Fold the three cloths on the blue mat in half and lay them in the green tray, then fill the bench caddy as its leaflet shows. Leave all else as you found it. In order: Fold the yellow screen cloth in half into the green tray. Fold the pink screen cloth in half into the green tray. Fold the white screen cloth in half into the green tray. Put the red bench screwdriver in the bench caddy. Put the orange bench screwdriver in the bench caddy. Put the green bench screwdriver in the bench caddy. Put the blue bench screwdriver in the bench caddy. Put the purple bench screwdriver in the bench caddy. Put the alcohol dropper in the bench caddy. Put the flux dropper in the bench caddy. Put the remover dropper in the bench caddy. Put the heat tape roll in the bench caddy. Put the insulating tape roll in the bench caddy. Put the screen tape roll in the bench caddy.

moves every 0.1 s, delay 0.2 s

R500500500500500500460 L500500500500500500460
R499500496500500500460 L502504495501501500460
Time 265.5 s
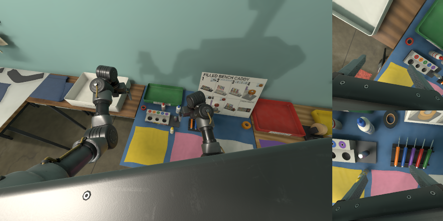C559 R537678341500600500599500515110e552638267 L428657363500600500599500515110e435619289

R497501489500500500460 L505510488502503500460
R494503478 L509518478504505500460
R492504469500500500460 L511524470506506500473
R491504465500500500472 L514529464507507499500
R490504465 L515530464508508499500
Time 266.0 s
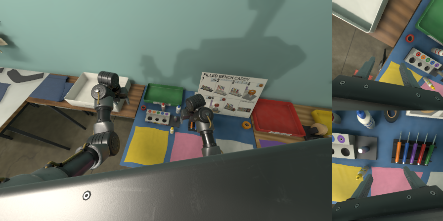C559 R535679335500600500599500515073e552639263 L431662357500600504599500510058e437623283

R490505467500499500500 L515530465507508499500
R490506469500498500500 L514530466507508500500
R489505472500496500500 L513526469506510500500
R488504476500494500500 L511522473505512501500
R486504481500492500500 L509516478503514501500
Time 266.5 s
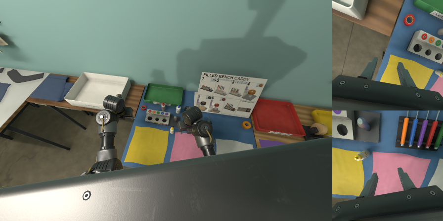C559 R530681318500600500599500517053e554641248 L438677340502599517600499496052e441636258

R486504486499490500500 L506511484502515502500
R485504489499488500500 L506508487501517503500
R484504491499487501500 L505506489501518504500
R484504492500487501500 L504504490501517504500
R484503491500486500500 L504504489501517504500
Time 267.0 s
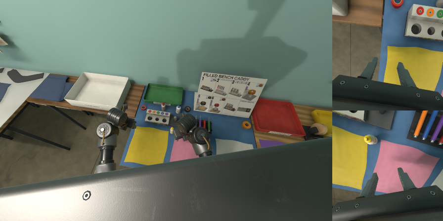C559 R522683309500600500594500535053e555641241 L442684330503598521594504466052e440640244

R485503491500486500500 L504504489500518503500
R485503492500487500500 L504504490500518503500
R485503492500487500500 L505504490500518504500
R485503492500487500500 L504505489501518504500
R485503493500487500500 L504505489501518503500
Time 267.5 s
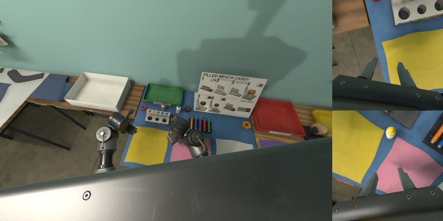C559 R515685306500600500584500555053e555641241 L444686325504598520581509442052e441640241

R485503494500487500500 L504504489500517503500
R486503495500487501500 L504504490500517504500
R487504496500487501500 L504504491499518503500
R487504497500487500500 L503503491498518503500
R488503499500487500500 L504502491496517503500
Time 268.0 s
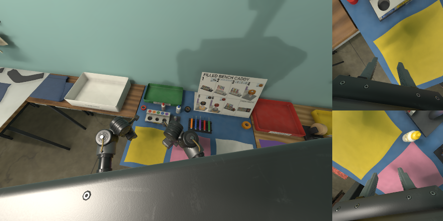C559 R507687302500600500567500574053e553641243 L447689319504598520555515418052e440641237

R488503500500486500500 L503502491496517503500
R488503500500486500500 L503502492496517502500
R488504500500487500500 L502503492496518502500
R488504500500487500500 L502502493496515502500
R491503500499490500500 L501501496497509502500
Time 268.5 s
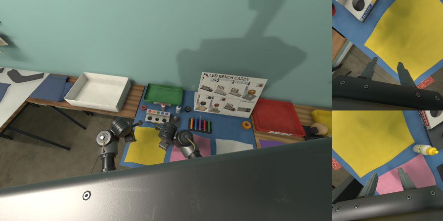C559 R502689302500600500549499587053e552640245 L448690315504599513530511405052e446640238

Le498501496
Le492502491
L499500499e490502488
Le491502490
Le491502490
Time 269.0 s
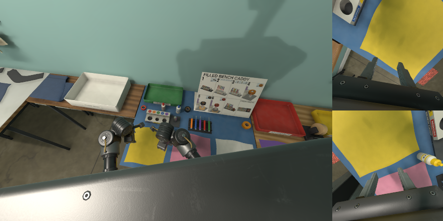C559 R499690302500600500539500592053e549640247 L448690314504600509518508402052e448640237

hold
Le491501493
R498500499500497500500 L501500498500505501500
R493502499500492500500 L501502493497514502500
R489503500500488500500 L502502491496519503500
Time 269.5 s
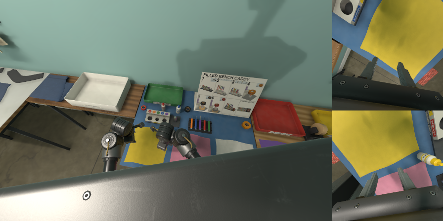C559 R498690302500600500538500592053e549640247 L448690313504600509516508402052e443641233

R488504501500487500500 L502502491495520503500
R489503500500488501500 L502502493496516503500
R491502499500491501500 L501502495497512502500
R495501500500494500500 L501501496498508501500
R498501500
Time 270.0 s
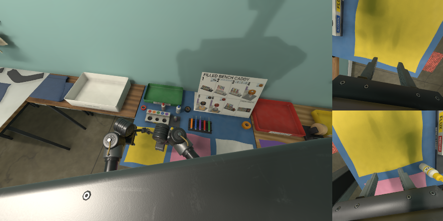C559 R494691301500600500520500598053e548640250 L449691309500600501488501401052e444641233

R500500500500499500500
hold
hold
R499505500 L499505500
R498512500 L498511500
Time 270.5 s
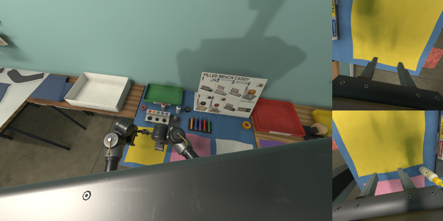C559 R493691301500600500517500599053e547640251 L449691309500600500483500401052e444641234

R498519501 L498519500
R498524501 L498524501
R498526502 L497527501
R498526501 L498525501
R498521501 L498521500
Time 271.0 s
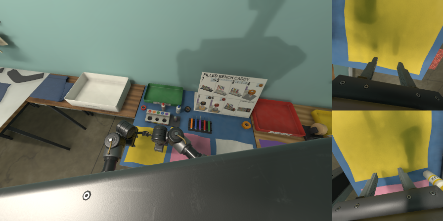C559 R492701302500600500517500599053e551640258 L448701309500600500483500401052e437641235

R499515500 L498515500
R500508500 L499508500
hold
hold
hold
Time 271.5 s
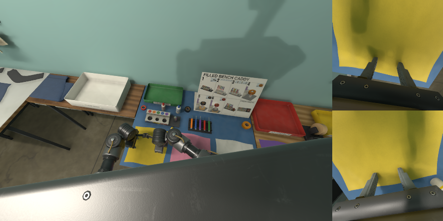C559 R491708302500600500517500599053e553639263 L448708309500600500484500401052e433641236

hold
R500501500 L501501500
R500502500 L501502500
R500503500 L500503500
R500503500 L499503500
R500503500 L500503500
R500504500 L500504500
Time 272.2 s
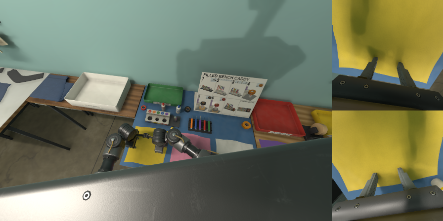C559 R491709302500600500517500599052e553639263 L448709310500600500483500401052e433641236

hold
hold
R500504500500500500490 L499504500500500500490
hold
R500503500 L500503500
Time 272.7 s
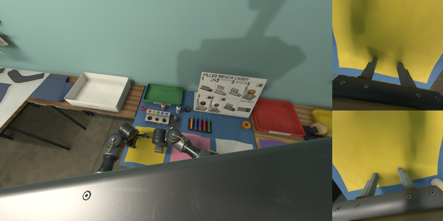C559 R491709303500600500517500599051e553639264 L448709310500600500483500401052e432641237

R500503501500500500497
L500503500500500500497
hold
hold
hold
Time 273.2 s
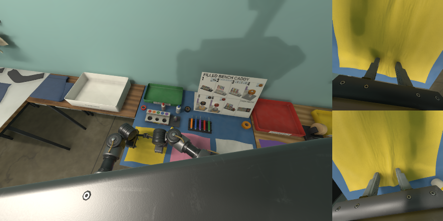C559 R491709303500600500517500599042e553639264 L448709310500600500483500401041e432641237

R500503501500500500490 L500503500500500499490
R500503501500500500490
R501503500500500500496 L500503500500500500497
hold
hold
hold
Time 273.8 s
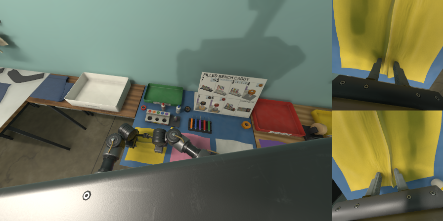C559 R491709303500600500517500599033e553639264 L448709310500600500483500401031e432641237

hold
hold
R501503501500500499490 L500503501500500500490
R501503501500500499490 L500503501500500500490
R501503501500500500497 L499503501500500500490
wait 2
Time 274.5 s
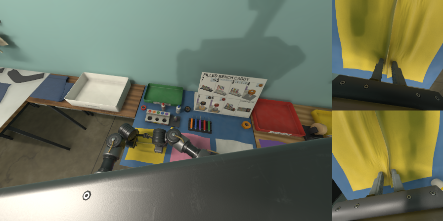C559 R491709303500600500517500599022e553639264 L448709310500600500483500401022e432641237

hold
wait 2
R501503500500500499490 L499503500500500500491
R501503500500500499490 L499503500500500500491
R501503500500500500495 L499503500500500500491
R501503501500500500495 L500503500500500500494
